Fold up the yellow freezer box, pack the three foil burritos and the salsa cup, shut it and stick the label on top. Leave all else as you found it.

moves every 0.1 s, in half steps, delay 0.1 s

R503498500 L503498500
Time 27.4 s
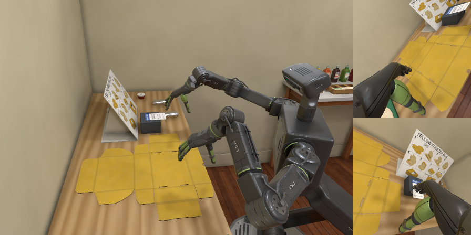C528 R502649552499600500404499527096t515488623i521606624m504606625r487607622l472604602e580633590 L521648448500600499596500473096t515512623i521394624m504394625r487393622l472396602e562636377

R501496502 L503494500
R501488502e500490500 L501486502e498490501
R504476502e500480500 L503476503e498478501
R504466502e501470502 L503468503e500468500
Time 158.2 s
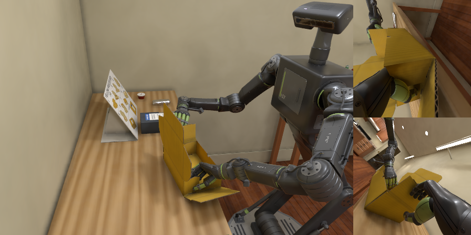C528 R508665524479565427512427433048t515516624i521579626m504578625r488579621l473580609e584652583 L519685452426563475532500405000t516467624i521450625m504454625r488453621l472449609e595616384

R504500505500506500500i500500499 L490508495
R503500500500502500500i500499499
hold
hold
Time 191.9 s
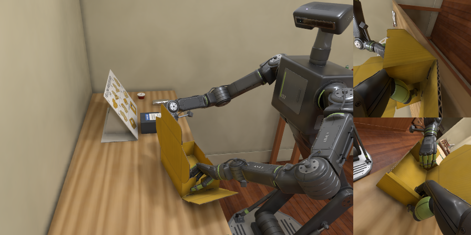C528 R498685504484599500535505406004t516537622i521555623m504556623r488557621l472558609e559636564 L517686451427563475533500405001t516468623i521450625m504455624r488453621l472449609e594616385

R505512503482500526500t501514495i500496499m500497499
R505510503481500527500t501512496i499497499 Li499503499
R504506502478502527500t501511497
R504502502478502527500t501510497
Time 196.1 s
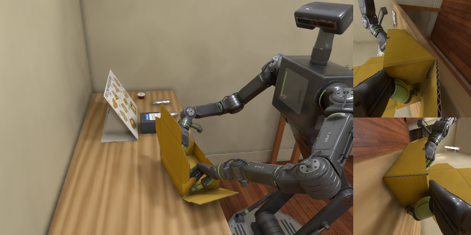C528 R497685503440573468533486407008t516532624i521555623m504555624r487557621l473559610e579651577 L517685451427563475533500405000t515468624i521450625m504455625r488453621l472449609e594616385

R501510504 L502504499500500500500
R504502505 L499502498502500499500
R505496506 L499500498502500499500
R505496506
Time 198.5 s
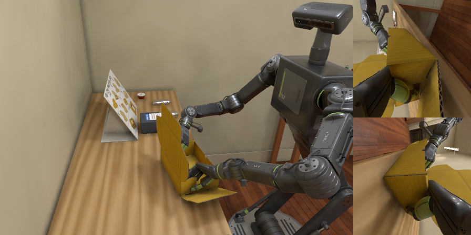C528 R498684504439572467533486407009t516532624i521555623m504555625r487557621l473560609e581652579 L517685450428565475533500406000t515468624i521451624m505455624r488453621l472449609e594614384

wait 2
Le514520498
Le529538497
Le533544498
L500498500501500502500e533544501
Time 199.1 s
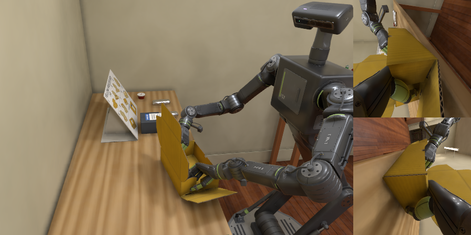C528 R498684504439572467533486407009t516532624i521555623m504555625r487557621l473560609e581652579 L517685450429566475533500406000t515468624i521451624m505455624r488453621l472449609e598621384

Le532544504
L500496500e529542507
Le529542509
Rr501500500 Le530544514
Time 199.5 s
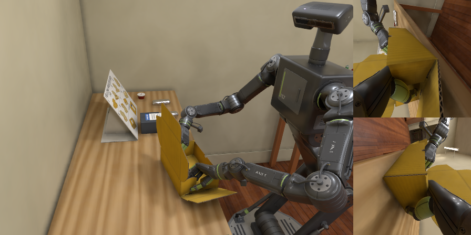C528 R498684504439572467533486407009t516531624i521555623m504555625r487557621l473560609e581652579 L517685450429566476533501406000t515468624i521451624m505455624r488453621l472449609e604628385

Le530544517
Le530544519
L500498500500500503500e531546524
Le530546527
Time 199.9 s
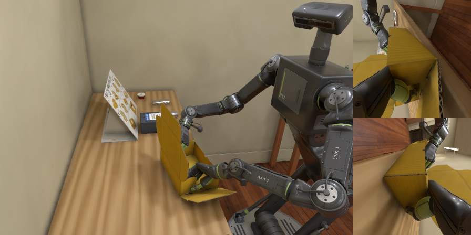C528 R498684504439572467533486407009t516532624i521555623m504555625r488557621l473560609e581652579 L517685451429566476532501405000t515468624i521451624m505455624r488453621l472449609e613640389

L500498500498498501500e530546532
Rr499500500 Le530546538
Le531546542
Le524538537
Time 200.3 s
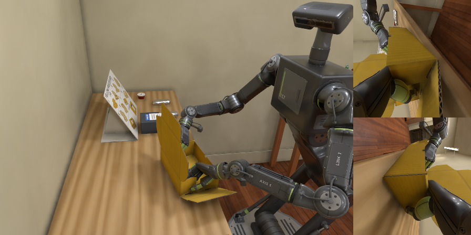C528 R498684504439572467533486407009t516532624i521555623m504555625r488557621l473560609e581652579 L517685451428565476533501406000t515467624i521451624m505454625r488453621l472449609e618647394

Rr500499500
hold
L500498500
Rm500499500
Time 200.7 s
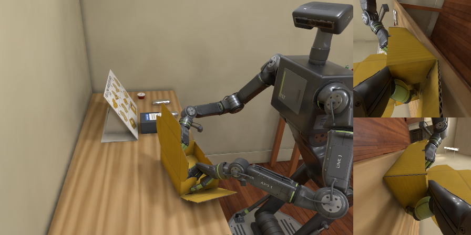C528 R498684504439572467533486407009t516531624i521555623m504555625r487557622l473560609e581652579 L517685451428565476533500406000t515467624i521451624m505454625r488453621l472449609e621652399

Lt501496500m500502499
L500496500t500498500i500501500m500501500
L500494500t500501500i500499500m500499500
L500494503t500503500i500497500m500498500r500497500l500497500
L500492503t500505499i500494500m500495500r500495500l499495500
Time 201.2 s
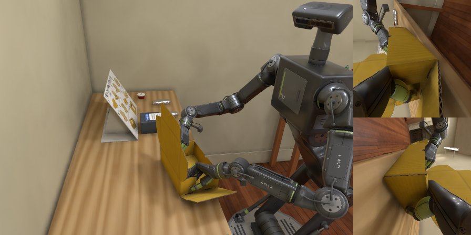C528 R498684504439572467533486407009t516532624i521555623m504555625r487557622l473560609e581652579 L516685451428565475533500406002t516469624i521450624m504453625r488453621l472449609e621652399

Rt500511497i500499500m500498499 L501476504501496492500t500513500i500488500m500479500r499479501l499481500
Rm500497499 L507454505503490479500t499524500i500477501m500475501r499474501l499475501
Rr500498499 L508440506504488471500t499519501i500480501r500480500
L508436506503488469500t500508500i500486500m500487500r501491499l500488500
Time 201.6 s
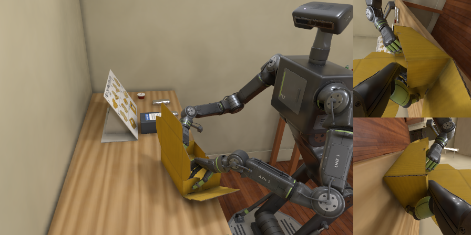C528 R498684504439572467534485407007t516533624i521555623m504555625r487557622l473560609e581652579 L518677451439575473538497408046t515490624i521428625m504429626r487428622l471424610e615650399

L507436505503486469500t500496500i500494500r501494499l501495499e444484514
L508440504503486469500t500493500e442482518
L508458504500492479500
L504480502
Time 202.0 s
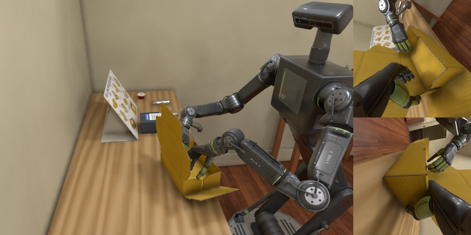C528 R498684504439572467534485407007t516533624i521555623m504555625r487557621l473560609e581652579 L520665452458586469545490411047t515485624i521423625m504423625r488422621l472419609e604646402

L503496500500498497500
Rt499509497
Ri500499500
R500504500t500515495i500496499m500495498 L500498500
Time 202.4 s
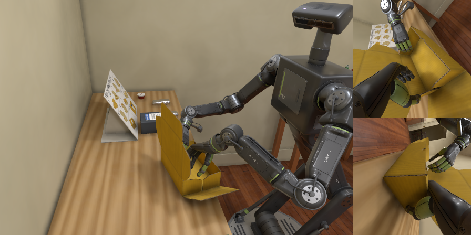C528 R498684504439572467534485407007t516533624i521554623m504555625r487557621l473560609e581652579 L520665452460586469545490412047t515484624i521423625m504423625r488422621l472419609e603646402

R499508498t500516495
R499512498m500494498
R497516500t500516494
R497520500
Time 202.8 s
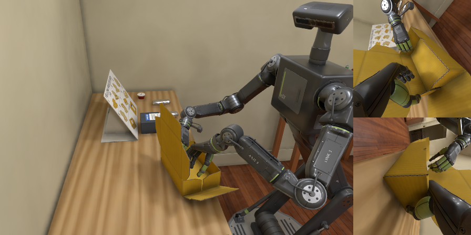C528 R498684504440572467533485407005t516534624i521553623m504555625r487557621l473560609e581652578 L520665452460586469546490412047t515484624i521423625m504423625r488422621l472419609e603646402

R496524498t501516495i499497499m500495498
R496524498
R496524498
hold
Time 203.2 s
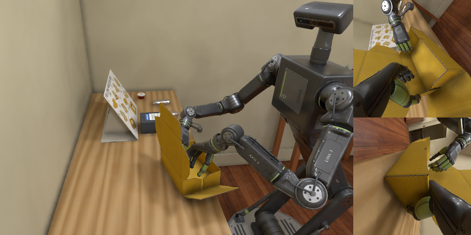C528 R498685504440573467533485407005t515534624i520553623m504555625r487557621l473560609e580652578 L520665452460586469545490412047t515484624i521423625m504423625r488422621l472419609e603646402

hold
hold
R493528498
R493530498
R493530498
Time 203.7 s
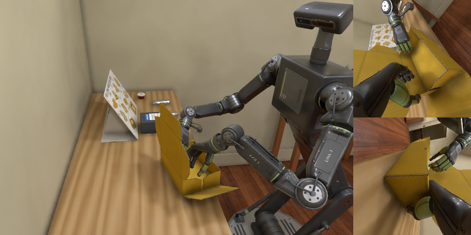C528 R498685504440573467533485407005t515534624i520553623m504555625r487557621l473560609e580652578 L520664452459586469545490412047t515484624i521423625m504423625r488422621l472419609e603646402

hold
hold
R495522497t501508498i500498500m500497499r500499500
R496514498t501500500i500499500m500499500r500499500
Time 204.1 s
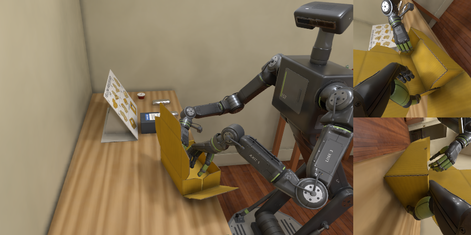C528 R498685504440573467533485407006t515534624i520553624m504555625r487557621l473560609e580651578 L521664452459586469546490412047t515484624i521423625m504423625r488422621l472419609e603646402

R497506500t500498500i500502500m500502500r500502500l500502500
R498496501t500496500i500505500m500504500r500504500l500505500
R500488500t500490500i500513501m500512500r500513500l500511500
R503484500t500485500i500517501m500517499r501511500l499513500
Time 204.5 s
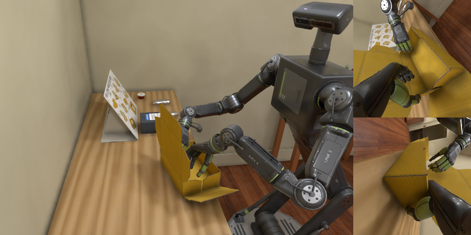C528 R497684503439572467534485407017t515528624i520559624m504560625r487563622l473566609e580652578 L519665452460586469546490412047t515484624i521423625m504423625r488422621l472419609e603646402

R504484502t500491500m500513500r501510500l500511500
Ri501508501m500508500r500507500l500506500
hold
hold
